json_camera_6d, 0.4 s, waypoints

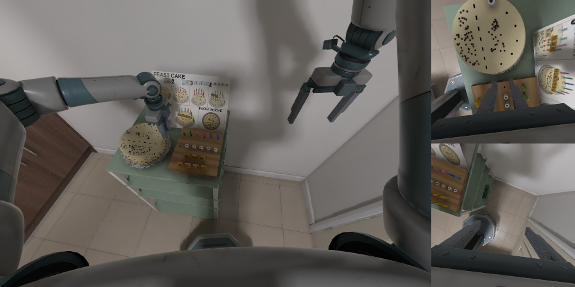R 322 -85 531, 0 59 81, 100 -4 3, 128. L -236 -52 762, -1 59 81, 16 -80 58, 34. Base. Camera 712, 0 -59 -81
{"right": {"position": [0.322, -0.085, 0.531], "rotation": [-0.056, -0.804, 0.592, 0.998, -0.044, 0.034], "gripper": 0.128}, "left": {"position": [-0.236, -0.052, 0.762], "rotation": [-0.987, -0.132, 0.089, 0.159, -0.800, 0.578], "gripper": 0.034}, "base": [0.000, 0.000, 0.000]}

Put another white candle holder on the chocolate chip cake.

{"right": {"position": [0.323, -0.084, 0.531], "rotation": [-0.056, -0.804, 0.592, 0.998, -0.044, 0.034], "gripper": 0.128}, "left": {"position": [-0.149, -0.020, 0.781], "rotation": [-0.987, -0.130, 0.093, 0.160, -0.800, 0.579], "gripper": 0.034}, "base": [0.000, 0.000, 0.000]}
